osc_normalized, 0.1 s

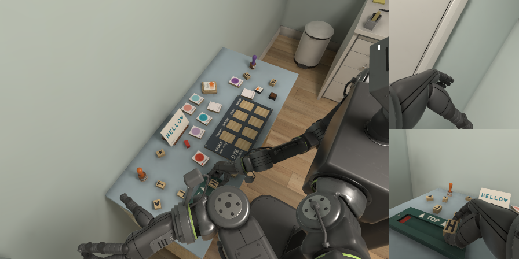R 372 130 903, 13 58 -80, 98 3 18, 16, tips 12 20 104, 12 58 105, 5 38 53, -9 36 47, -18 35 43. L 406 456 1394, 96 16 -23, 11 -97 -20, 81, tips 13 10 103, 18 -89 104, 3 -89 105, -11 -90 102, -24 -88 86. Base. Camera 219 455 1828, 31 -44 -84, -84 -54 -3

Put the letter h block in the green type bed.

[-0.002, -0.002, -0.021, 0.000, 0.000, 0.000, 0.98, 0.000, 0.000, 0.000, 0.000, 0.000, 0.000, 0.000, 0.000, 0.000, 0.000, 0.000, 0.000, 0.000, 0.000, 0.000, 0.000, 0.000, 0.000, 0.000, 0.000, 0.000, -1.00, 0.000, 0.000, 0.000, 0.000, 0.000, 0.000, 0.000, 0.000, 0.000, 0.000, 0.000, 0.000, 0.000, 0.000, 0.000, 0.000, 0.000, 0.000]
